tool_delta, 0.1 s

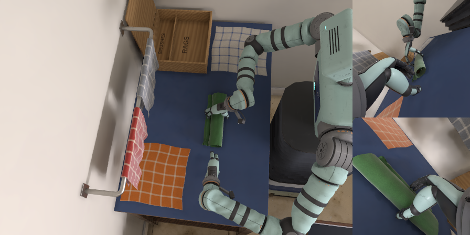R 60 1340 551, 0 100 0, -99 0 12, 68, tips 12 -1 105, 18 80 105, 3 80 106. L 37 1317 344, 2 88 48, -3 48 -88, 30, tips 12 -18 104, 17 -60 105, 3 -61 105. Base. Camera 1364, -8 92 38, 100 9 0

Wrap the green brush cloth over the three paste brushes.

R500500507500500500499t500500500i500500500m500500500 L500500500500500500501t500500500m500500500 B500500500
